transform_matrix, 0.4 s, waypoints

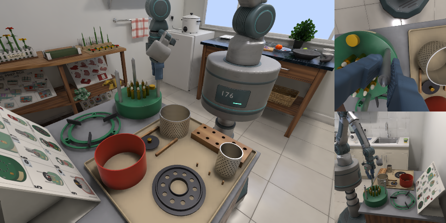R 320 -301 174, 0 0 -100, 67 75 0, 15. Base. Camera 917 19 454, -75 -35 -56, -43 90 2
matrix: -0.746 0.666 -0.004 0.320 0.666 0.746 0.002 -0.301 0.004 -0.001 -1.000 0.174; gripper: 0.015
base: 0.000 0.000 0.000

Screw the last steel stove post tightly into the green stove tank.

matrix: 0.090 0.996 -0.003 0.323 0.996 -0.090 0.007 -0.307 0.006 -0.003 -1.000 0.173; gripper: 0.009
